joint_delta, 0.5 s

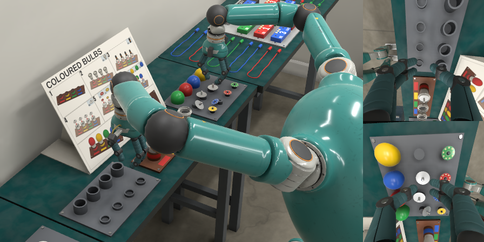R joints 104 86 -68 95 98 -90 -145, 540 -352 60, 1 1 -100, -100 1 -1, 24, tips 0 -21 145, 12 20 146, -12 20 147. L joints 147 73 -114 99 -64 77 45, 531 234 107, -1 0 -100, 100 -2 -1, 26, tips 0 22 146, 12 -21 147, -12 -21 146. Torso joints 351. Base. Camera -173 1337 1143, 36 -74 -57, -89 -45 2

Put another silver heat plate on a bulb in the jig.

R488498497499492513499495t500504500i500496500m500495500 L500499500499500500500501t500500500i500499500m500500500 B500500500
